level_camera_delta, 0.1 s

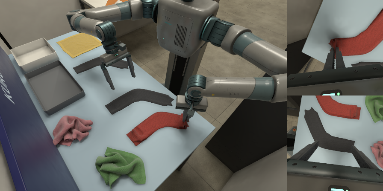R -106 614 583, 22 94 -26, -76 0 -65, 125. L 217 712 411, 5 100 3, -99 4 16, 6. Base. Camera 765, 0 79 62, 100 0 0

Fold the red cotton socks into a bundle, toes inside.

R500500500 L472480497500489492498 B500500500
